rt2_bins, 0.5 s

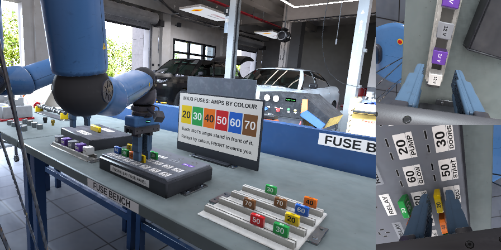R 396 -16 932, 0 0 -100, -100 -3 0, 24. L 365 306 984, 0 0 -100, 100 3 0, 44. Base. Camera -115 -656 1176, 73 66 -18, 68 -73 5

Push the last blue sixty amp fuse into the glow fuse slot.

0 129 124 143 128 128 128 190 128 128 128 128 128 128 136 128 128 128
